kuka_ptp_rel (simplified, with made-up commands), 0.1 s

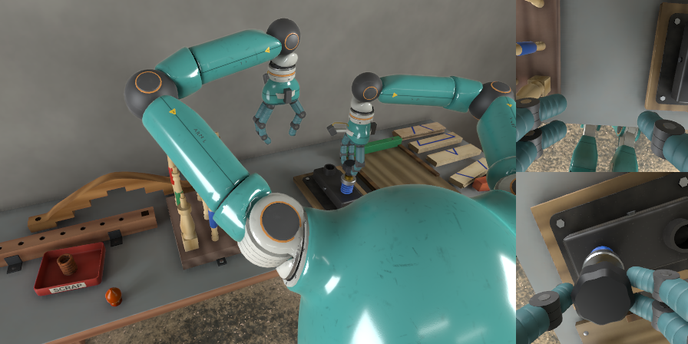R joints 121 54 -72 109 -78 93 -96, 453 -60 160, 0 0 -100, 100 -3 0, 37, tips 0 -28 145, 12 26 146, -12 27 146. L joints 145 73 -83 109 -58 98 -7, 432 157 293, 1 -1 -100, 24 -97 1, 54, tips 0 36 145, 12 -35 146, -12 -35 147. Torso joints 366. Base. Camera -301 307 742, 79 -10 -61, -13 -99 0

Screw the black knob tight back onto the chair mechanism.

R: PTP_REL {A1 0.39, A2 0.33, A3 -0.49, A4 0.11, A5 0.36, A6 -0.46, A7 11.79}
R: GRIP(22.9)
L: PTP_REL {A1 0.07, A2 -0.05, A3 0.01, A4 -0.05, A5 0.03, A6 0.05, A7 0.03}
L: GRIP(55.0)
